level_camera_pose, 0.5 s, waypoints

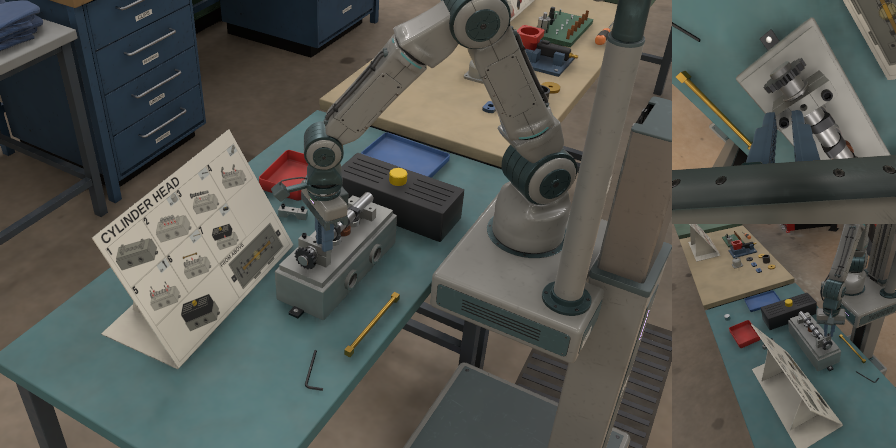R -24 991 1216, 0 100 0, -44 0 90, 15. Camera 1144, 0 61 79, 100 0 0
R494748554500600500456500590015

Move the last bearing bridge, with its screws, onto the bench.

R494746554500600500455500589022
